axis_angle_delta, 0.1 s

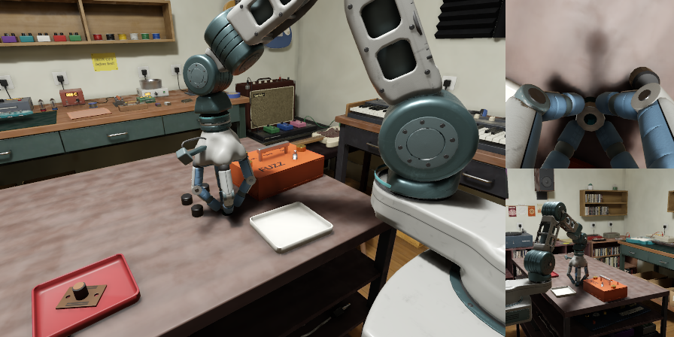R 512 161 908, -8 -2 -100, 94 -34 -7, 24, tips 0 -20 157, 22 0 157, 0 22 157, -21 0 157. Base. Camera 29 404 1222, 77 -50 -41, -55 -83 -3

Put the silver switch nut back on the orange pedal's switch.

position: 0.1 -0.1 2.9; rotation: 0.05 0.00 1.00 9.0; gripper: 0.9; thumb: 0.0 0.4 -0.2; index: -0.6 0.0 -0.3; middle: 0.0 -0.6 -0.3; ring: 0.7 0.0 -0.4
